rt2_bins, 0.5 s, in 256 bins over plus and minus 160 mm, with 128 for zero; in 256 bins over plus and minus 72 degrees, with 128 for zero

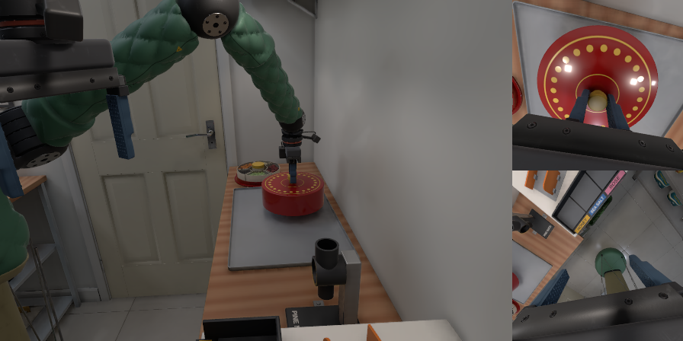R 638 80 1306, 0 0 -100, 0 -100 0, 110. L 475 852 977, 0 0 -100, 56 -83 0, 31. Base. Camera 983 -78 1411, -54 76 -35, 83 56 -5

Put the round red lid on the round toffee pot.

0 128 129 128 128 128 128 0 61 178 158 128 128 128 203 128 128 128
